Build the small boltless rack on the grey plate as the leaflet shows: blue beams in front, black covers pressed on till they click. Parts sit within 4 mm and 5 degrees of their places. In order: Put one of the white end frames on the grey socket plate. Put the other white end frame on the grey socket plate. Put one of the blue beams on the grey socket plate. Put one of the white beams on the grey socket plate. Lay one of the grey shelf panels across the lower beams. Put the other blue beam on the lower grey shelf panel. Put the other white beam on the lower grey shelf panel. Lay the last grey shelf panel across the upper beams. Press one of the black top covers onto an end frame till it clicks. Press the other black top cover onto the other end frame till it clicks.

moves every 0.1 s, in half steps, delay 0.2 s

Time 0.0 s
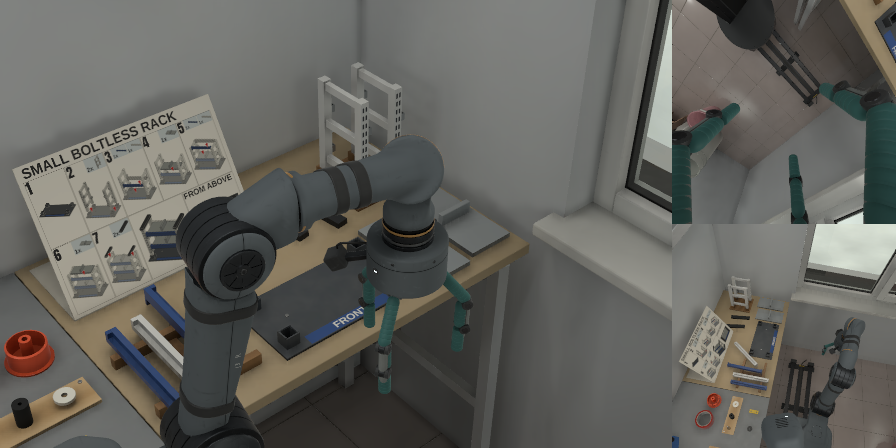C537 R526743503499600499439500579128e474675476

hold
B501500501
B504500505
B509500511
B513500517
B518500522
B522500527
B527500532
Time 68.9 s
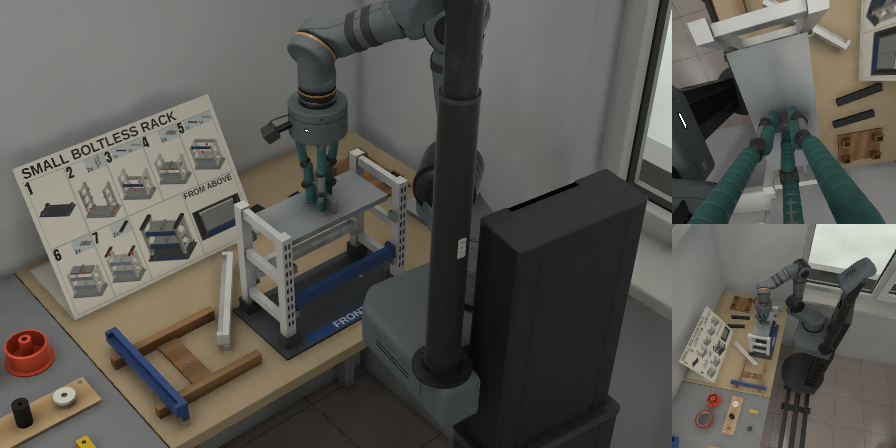C537 R497769628501600499407501536020e550674613

hold
hold
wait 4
R499506502
R499516502
R498536501501500498500
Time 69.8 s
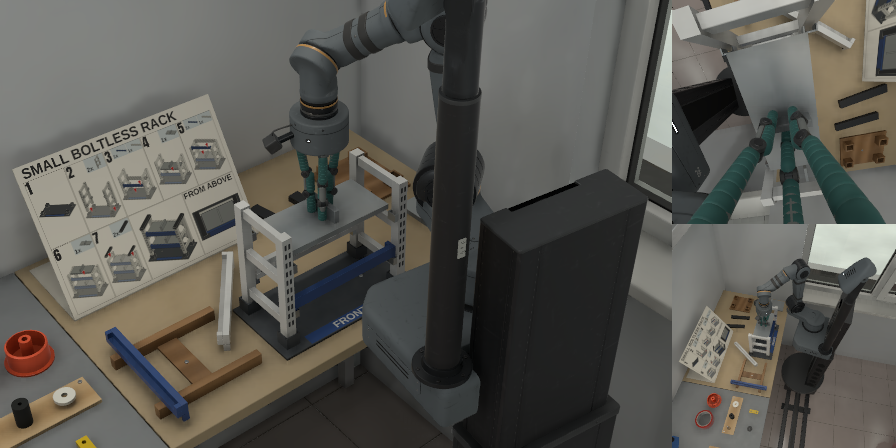C537 R497772628500600499407501535020e549674613

R500552500
R500562500
R500560500
R500550500
R500536500
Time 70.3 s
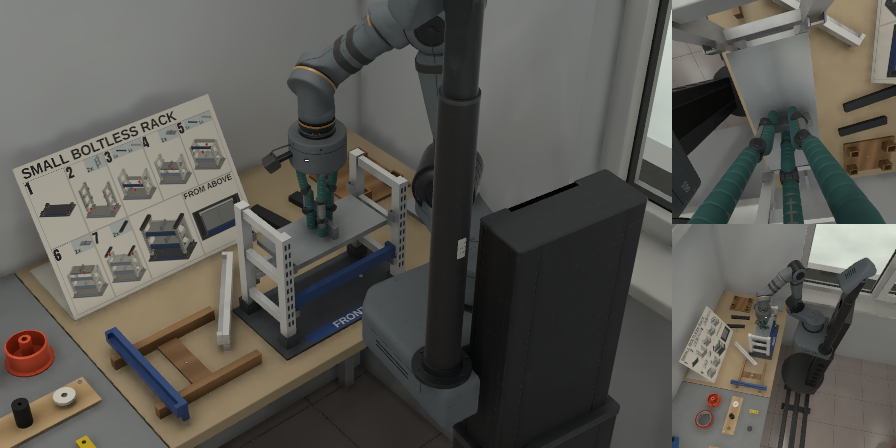C537 R497784628502600500406502535020e542674615

R502528499
R502524499e487508512
R502520499e491510511
R500514500e492508507
R498508501
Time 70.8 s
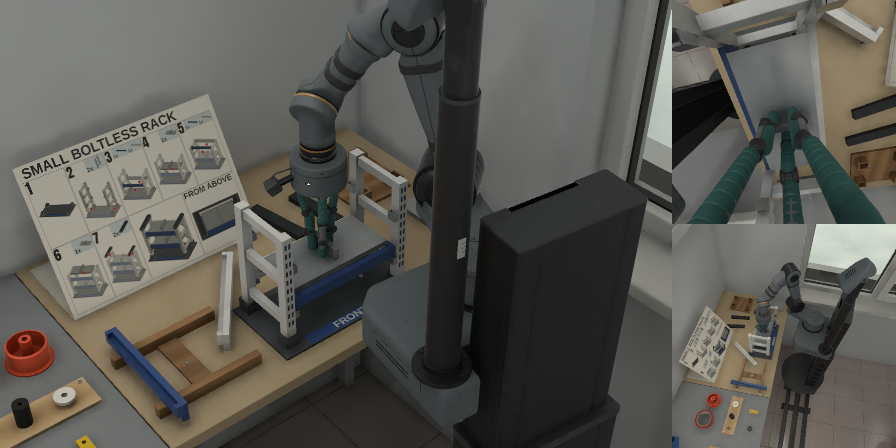C537 R497794628502600500406501535020e534676618

hold
hold
hold
R500502500500500500514
hold
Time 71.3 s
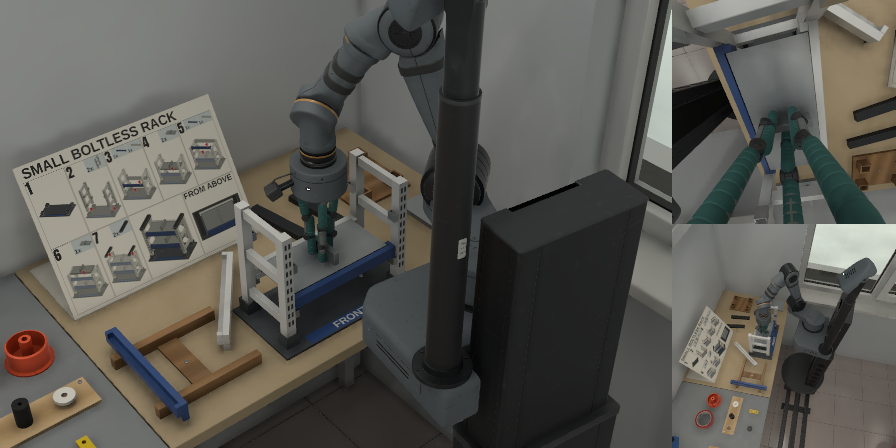C537 R497796628501600500406501535020e533677619

hold
hold
hold
hold
R500488500500500500517
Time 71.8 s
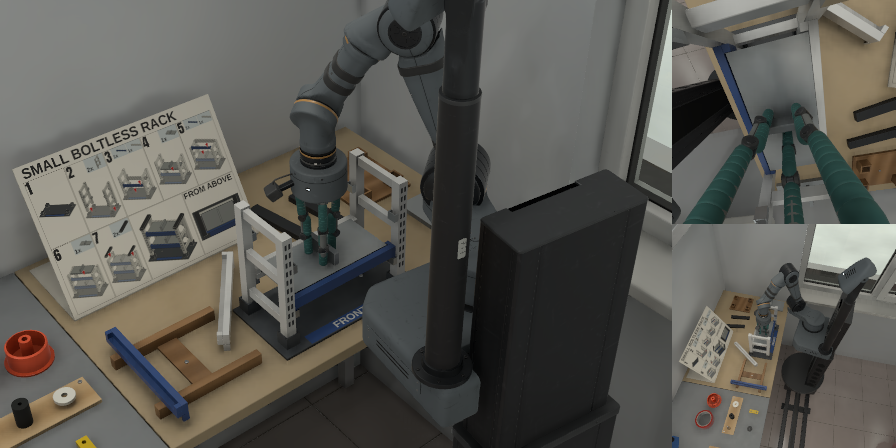C537 R497797628501600500406501535034e533677619

R500466500
R499444498
R497428497
R486420490
R473414481499498498500
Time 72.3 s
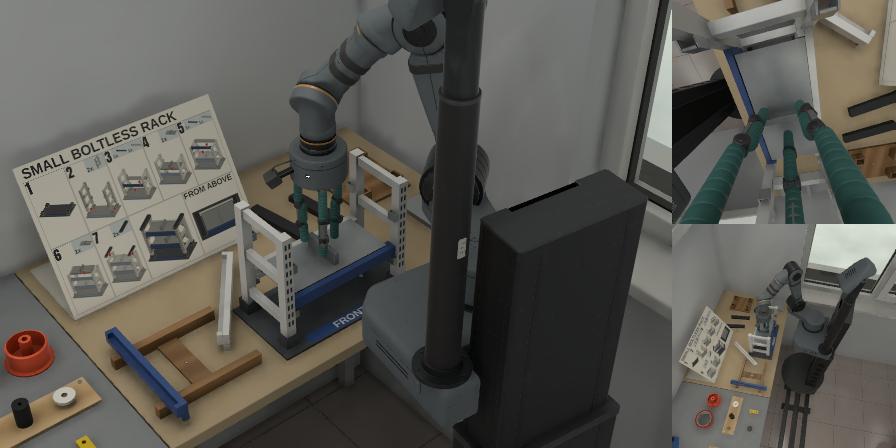C537 R497788628501600500407501535051e538675617

R460414471499490498500
R449418463500480500500
R440428454500470500500
R429444446499466498500
R421462440499464498500
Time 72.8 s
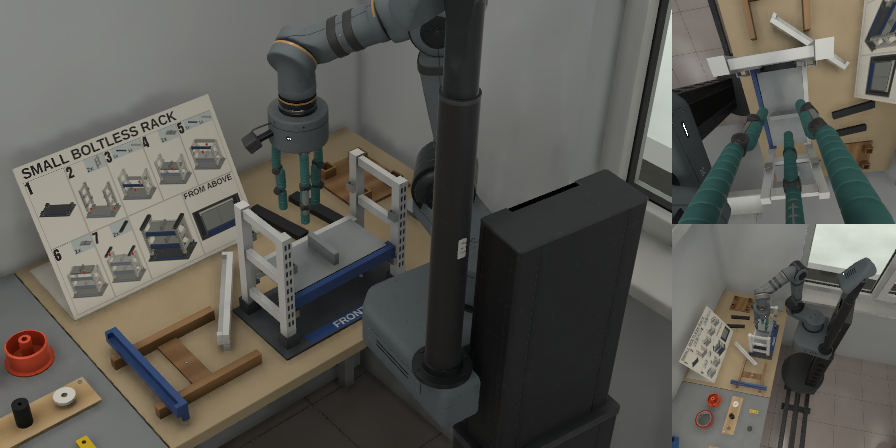C537 R487765621500600500403500526051e544674613

R414480438500462500500
R413494435498462501500
R413500435498464501500
R414510437500464500500
R416522438501464502500
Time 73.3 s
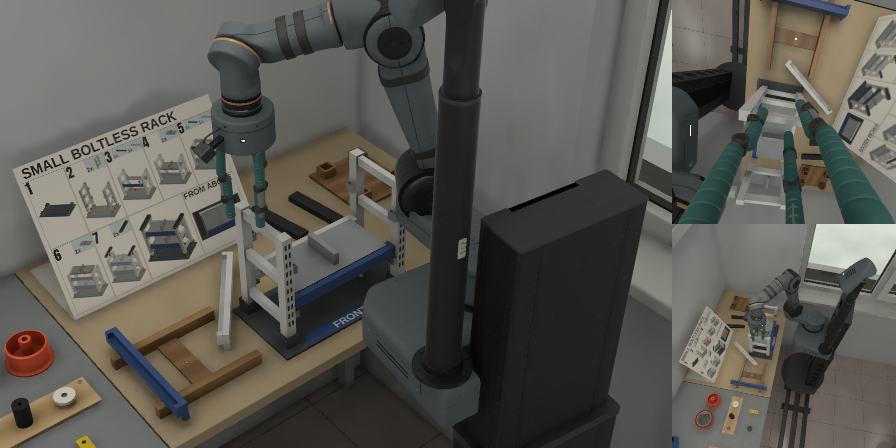C537 R465758605501600500400501492051e526676608

R421538440499464502500
R427552445499464502500
R432566450499462502500
R438578456499462502500
R444584461499466502500
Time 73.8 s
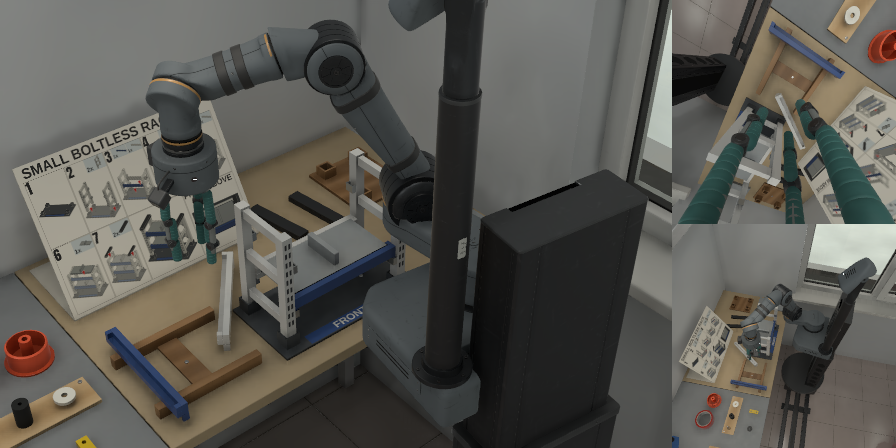C537 R444767589502600500409502459051e503682599

R447586462499472502500
R448586461499480502500
R448586459
R452584467
R463578474501500504500
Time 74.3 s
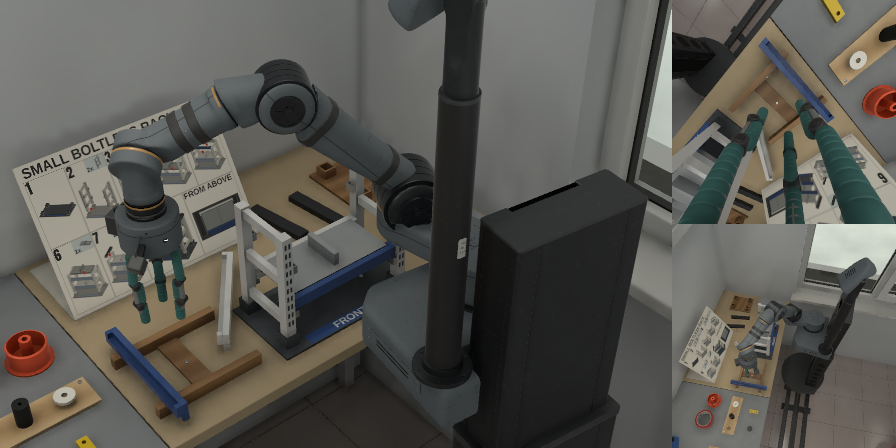C537 R430790578502600500422502437051e484694591

R476564484e476544489
R489546493499500502500
R498526499
R500510500
hold
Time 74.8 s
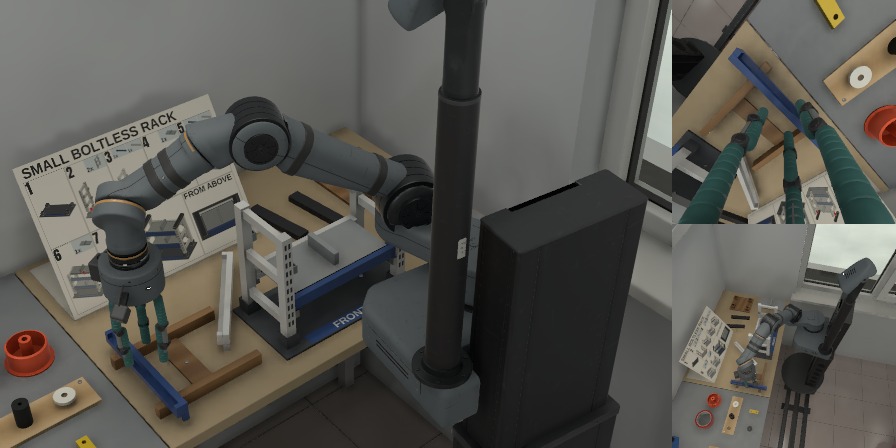C537 R423807573502600500422501437051e474707586

hold
hold
hold
hold
R498516501
R498532501
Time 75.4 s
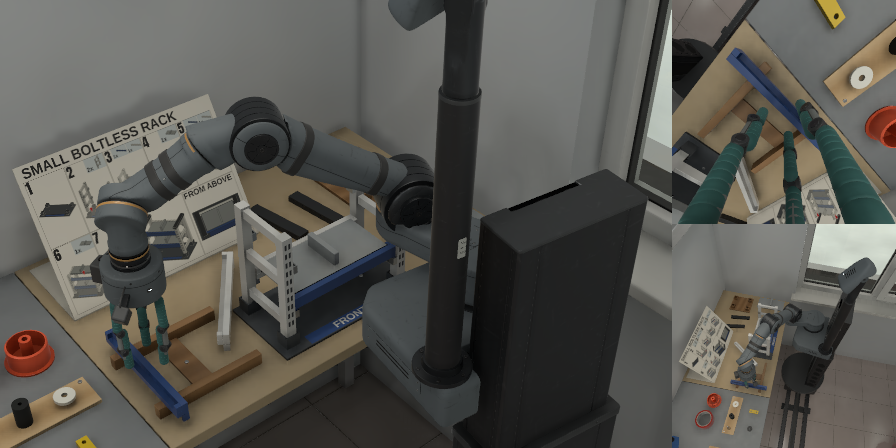C537 R423807573501600500422501437051e474707586

R498542501502500499500
R500542500
R500534500
R500522500
R500510500
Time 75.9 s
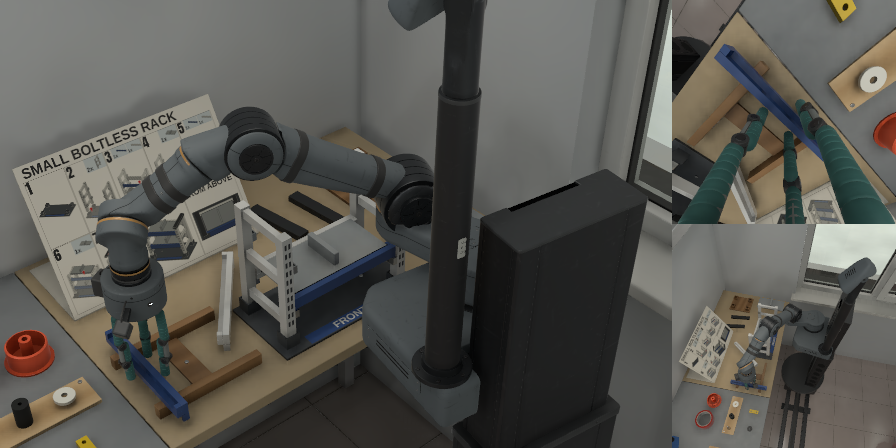C537 R423815573502600501422502437051e472712585

R500504500
hold
R500500500500500500460
R500500500500500500460
R500500500500500500460
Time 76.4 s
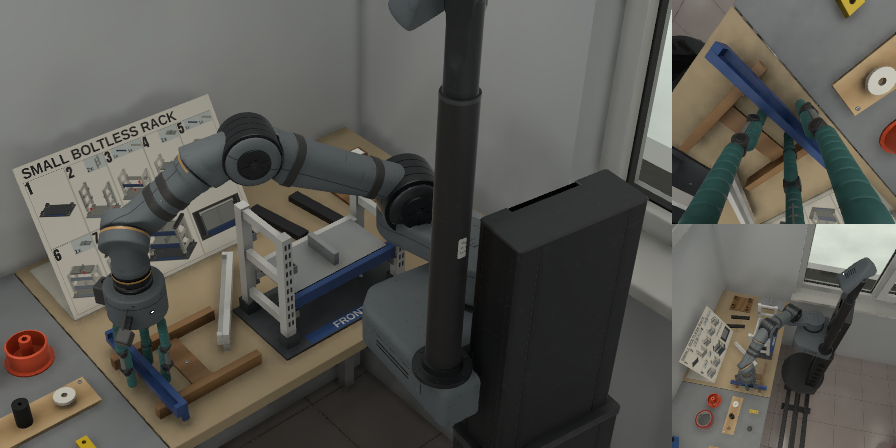C537 R423819573501600501422501437051e471713585

R500500500500500500460
R500500500500500500460
hold
hold
hold
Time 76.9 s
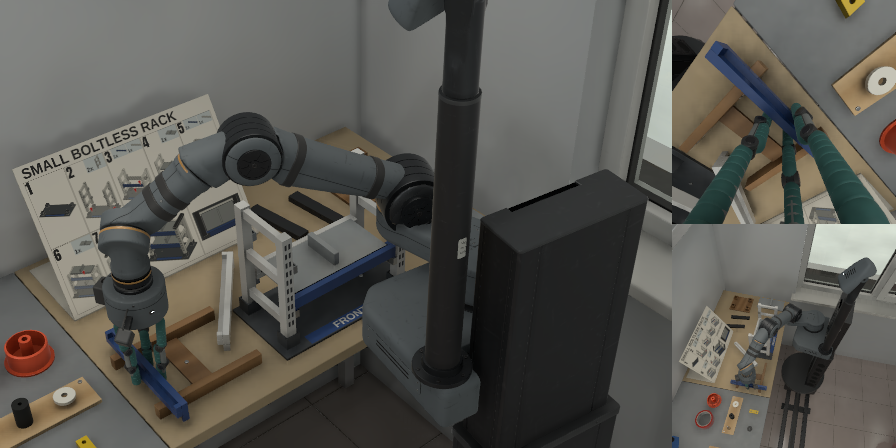C537 R423819573501600501422501437034e471713585

hold
hold
R502474499500502500500
R505444503500504500500
R516420510500512500500
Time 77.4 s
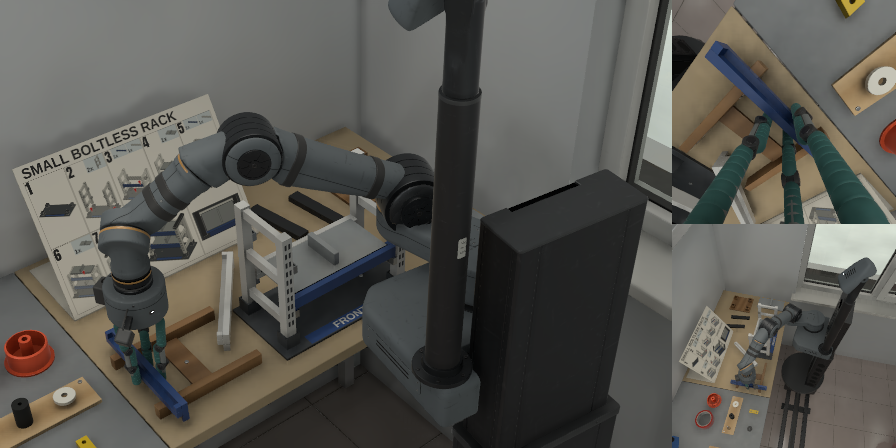C537 R423818573501600501422501437033e471713585

R529410518500522500500
R538404522500530500500
R543404524499536498500
R543406524499538498500
R544408526499538498500
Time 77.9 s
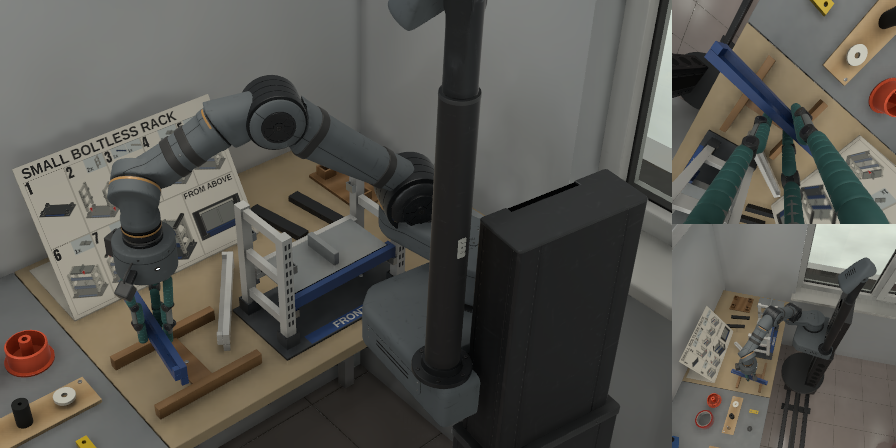C537 R429796577500600500412500453033e481700589

R546408526501540498500
R546408528501540498500
R549410529499538498500
R554416532499538498500
R562424538501538498500
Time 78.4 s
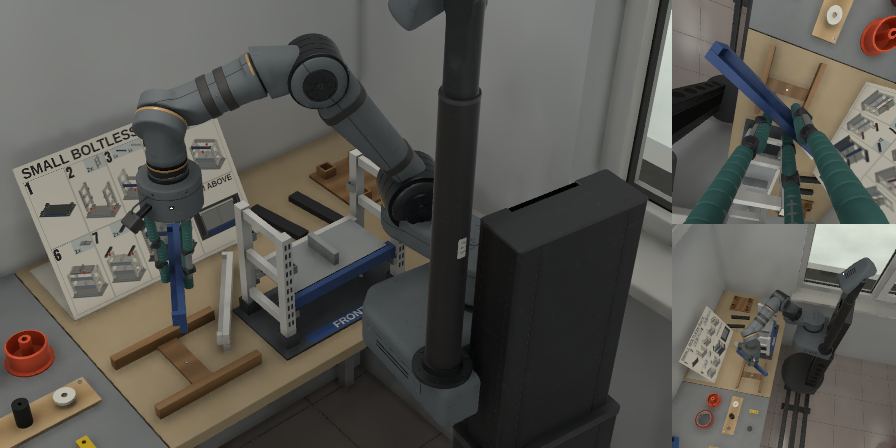C537 R441771584500600500401500487033e496686595

R569432542501538498500
R574442544499538498500
R580452549499540498500
R585464551499540498500
R589474552501538498500
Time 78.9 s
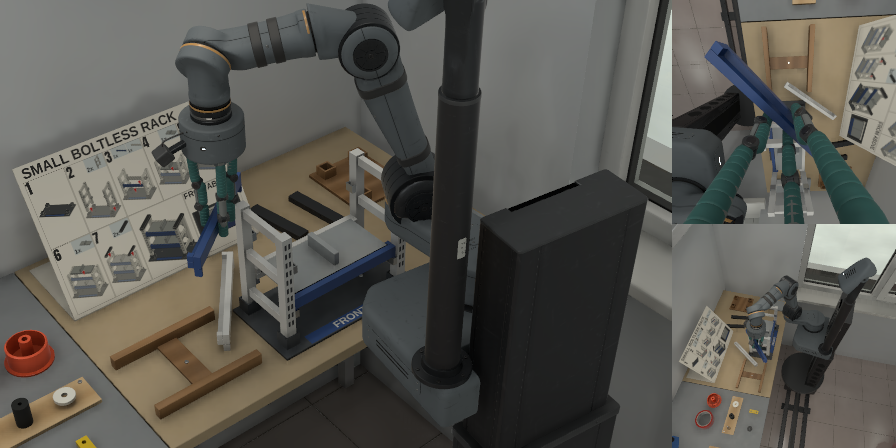C537 R458752595499600500402500522033e516677602

R591484552501538498500
R590492554501538498500
R590496554499538496500
R590500554499538496500e582500521
R585504551501536498500e578502524
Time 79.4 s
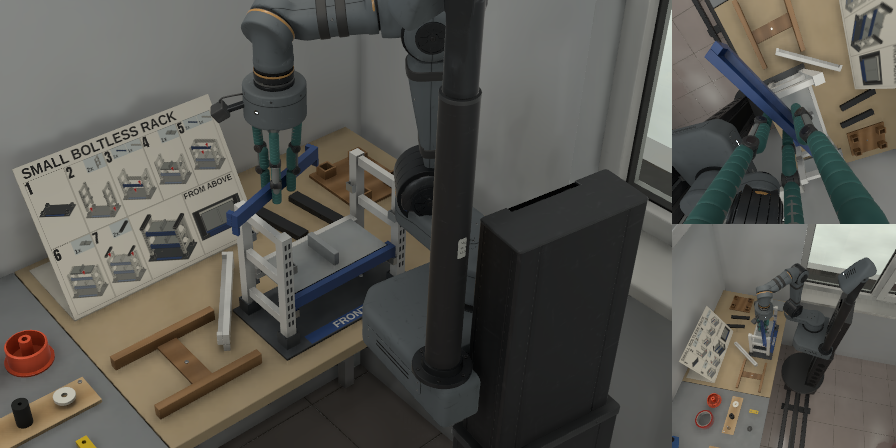C537 R482747609499600500416500555033e540674608

R577508546501532498500e571502520
R559522534499524498500e553500515
R541540523499514498500e537498512
R521560513500508500500e517498509
R508574506
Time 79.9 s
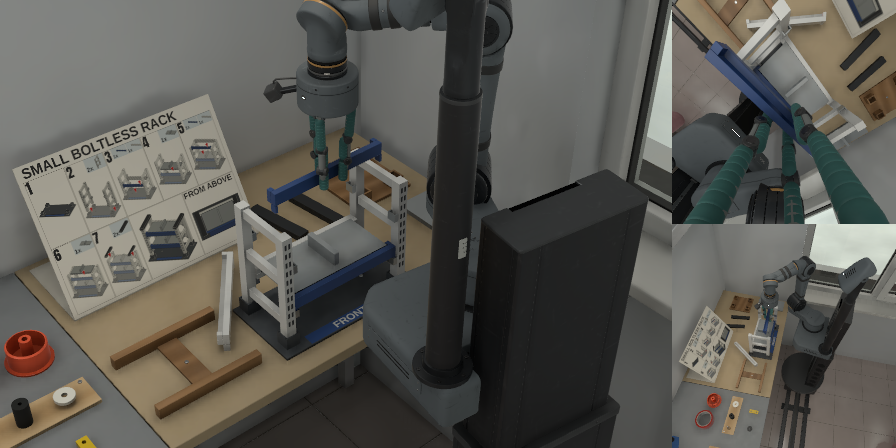C537 R502750620501600500435500576033e559674613

R502580501
R500576500
R500558500
R500536500
R500516500
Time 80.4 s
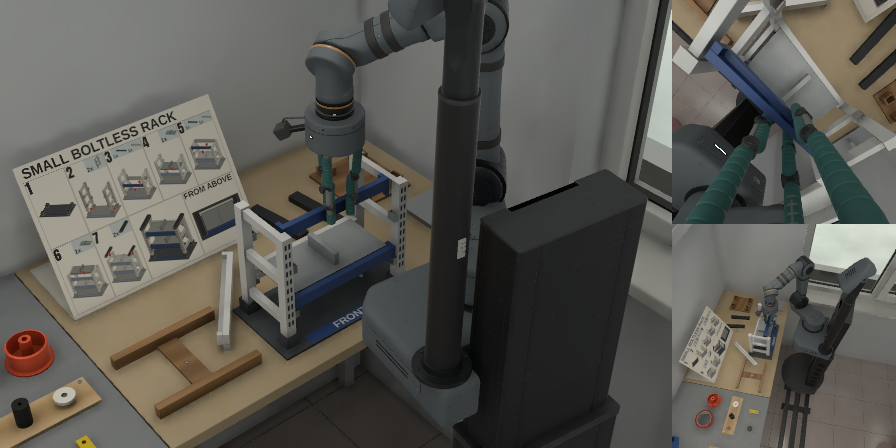C537 R504770621501600500437501578033e558674615

hold
hold
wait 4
R499500496
R500500494499502498500
R503498491499504498500
